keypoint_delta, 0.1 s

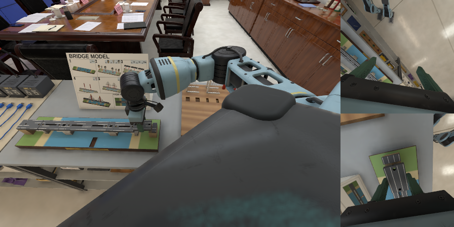R -123 478 327, -1 100 1, -1 1 -100, 49. L -420 212 -30, 0 100 0, -79 0 -62, 110. Base. Head -38 51. Camera 1393, 0 78 63, 100 0 0

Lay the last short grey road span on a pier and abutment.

R498502499500500490499500510 L500500500 B500500500
